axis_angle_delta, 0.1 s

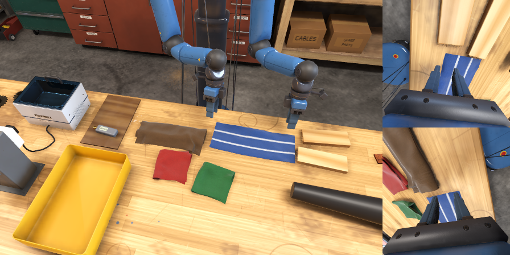R 434 64 963, 29 -2 -96, -92 28 -28, 36. L 441 381 947, 26 -3 -96, 97 -1 26, 30. Camera 1181 131 1799, -61 -13 -78, -16 99 -4

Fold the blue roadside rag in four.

right position: 1.5 -3.3 1.2; rotation: 0.28 -0.18 -0.94 7.8; gripper: 3.7
left position: 0.8 -1.5 0.0; rotation: -0.30 0.00 0.95 9.6; gripper: 3.5
